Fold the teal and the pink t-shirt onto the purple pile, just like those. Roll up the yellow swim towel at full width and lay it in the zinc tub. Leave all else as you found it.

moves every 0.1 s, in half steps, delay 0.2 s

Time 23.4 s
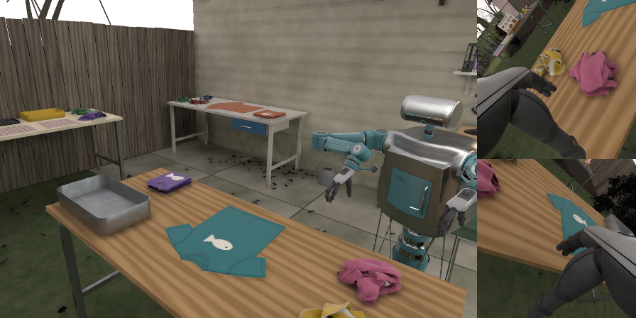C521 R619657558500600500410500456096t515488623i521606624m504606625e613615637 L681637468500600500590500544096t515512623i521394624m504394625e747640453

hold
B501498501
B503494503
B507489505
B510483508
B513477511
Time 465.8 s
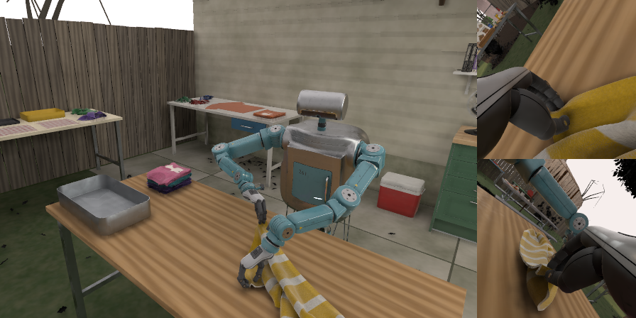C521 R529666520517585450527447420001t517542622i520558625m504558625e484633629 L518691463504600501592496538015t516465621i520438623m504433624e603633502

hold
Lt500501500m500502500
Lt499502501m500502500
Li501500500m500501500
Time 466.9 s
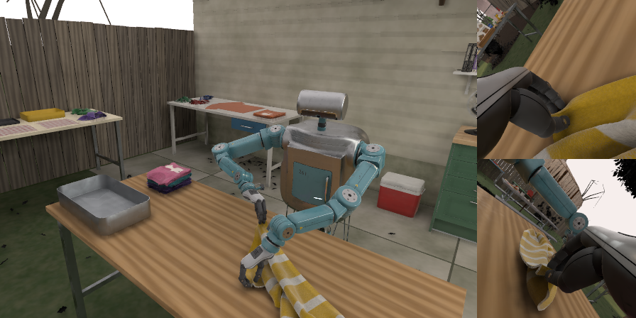C521 R529666521517585450527447420001t517542622i520558625m504558625e484633629 L519691463504600501592496538008t516463622i521441624m504438624e603633502

Lt500494498i500505499
Lt500493498i499506499m500502500
hold
Lt500492498i500506498m500502500
Li500507497m500502499
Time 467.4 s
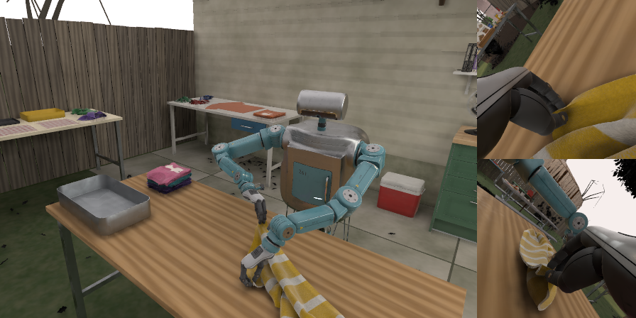C521 R529666520517585450527447420001t517542622i520558625m504558625e484633629 L519691463504600501592496538002t516459622i521443624m504442624e604633502

Lt501491497m500503499
L502500501
Lm500502500
Li500508498
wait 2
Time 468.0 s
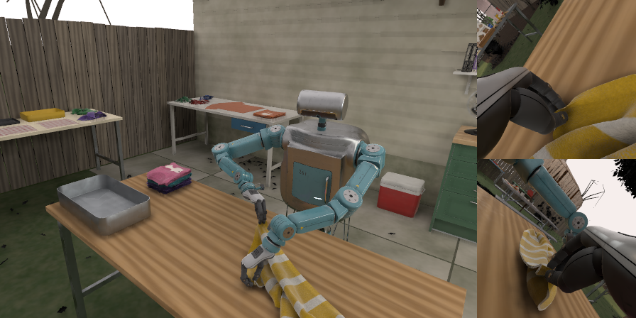C521 R529666521517585450527447420001t517542622i520558625m504558625e484633629 L519691463504600501592496538001t516459622i522444625m504443624e604634501

Lt500490496i499508497m500502499
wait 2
R494492505 L503488503499502502500i499508497
R486484511 L508472507498502506500
R478472518500502500500 L514452510497502512500
R472462523 L519438514494502513500
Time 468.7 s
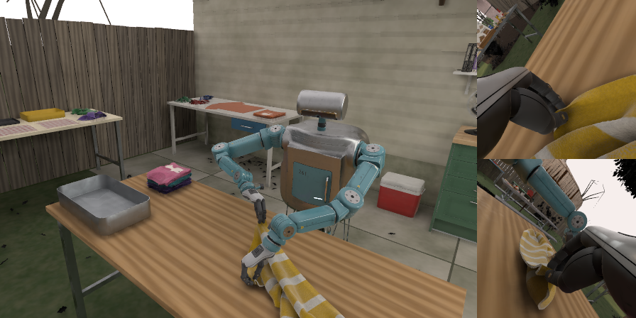C521 R528665521517585450527447420001t517542622i520558625m504558625e483631630 L520688464502600500593498537001t516459622i521444625m504444624e608634499

R467452526498502499500 L524426518494502515500t501490497
R465446525 L526420518495502517500
R465444525498502499500 L526416518495504517500m500502500
R470442524498502499500 L525414520495504515500i500509497
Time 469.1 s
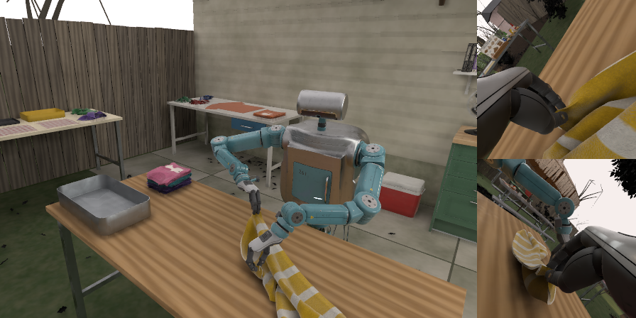C521 R522655527516584449525446420001t517542622i520558625m504558625e481622637 L524673467491599496593510536000t516459623i521443625m504443624e621635492

R473442521499502498500e497452530 L525414520494502515500t501490496m500503499
R478440518497502497500e500456527 L526416518494500515500i500510497
R483440514496502499500e501464525 L526416516495500515500m500503499
R486438512 L528416519496502513500
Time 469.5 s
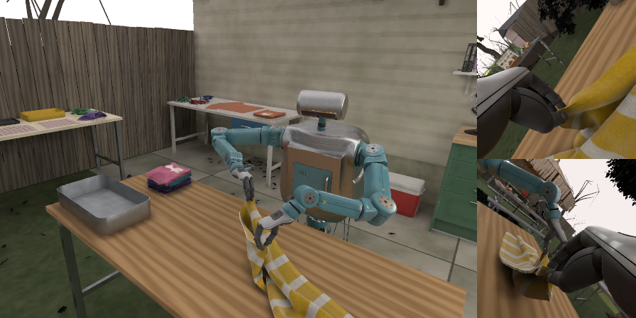C521 R516643531516583447523444420001t517542622i520558625m504558625e480613644 L529655471479597491591522534000t516459623i521443625m504444624e631632488

R486436511496502499500 L530418519496502513500t500489496i499510496
R488434511496502499500 L528418517496500513500m500503499
R490432512494502498500 L531418515497500512500e528470490
R491430510494502498500 L531418515495500511500
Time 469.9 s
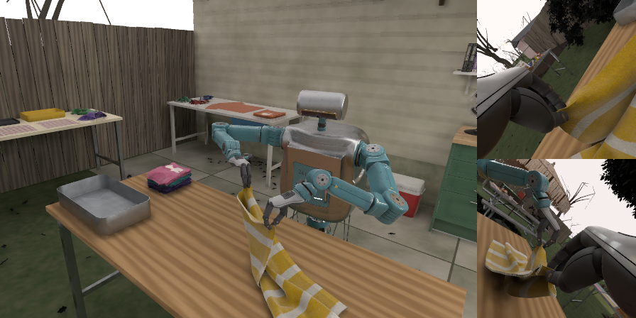C521 R513629533516582444522442421001t517542622i520558625m504558625e481607648 L535637474469594488588533533000t517459623i521444625m504444624e638629485

R491430510494502498500 L531416515497500512500
R491430510494502498500 L531418515497500512500
R493428508494502498500 L530416517497500512500
R494426507492500498500 L530418517495500511500
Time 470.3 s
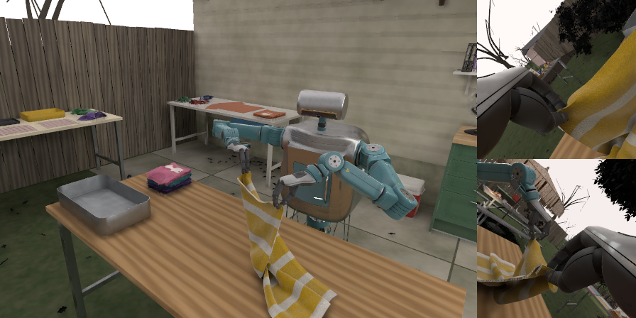C521 R511614536516579441520439424001t517542622i520558625m504558625e482604651 L541619477461591485585542532000t516459623i521444625m504444624e643622484

R496426507492500498500 L528418517495500511500
R494426507492502500500e502478499 L526418516497502512500
R496424505494502500500e502474494 L525416516497500512500
R497424503494502498500e500476494 L525416516496500513500
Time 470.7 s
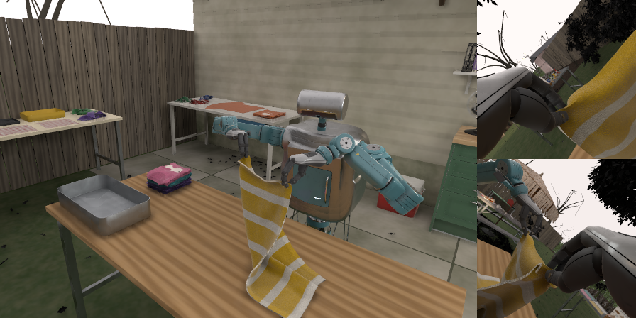C521 R510598537516576437519435427001t517542622i520558625m504558625e482600651 L547602481454587482581550530000t516459623i521444625m504444624e646616483

R495424503492502498500e504478493 L522416517496500513500
R495422503492502498500 L522416517494500513500
R495422503492502498500 L520416516495500511500
R495420503492502498500 L521416514497500512500
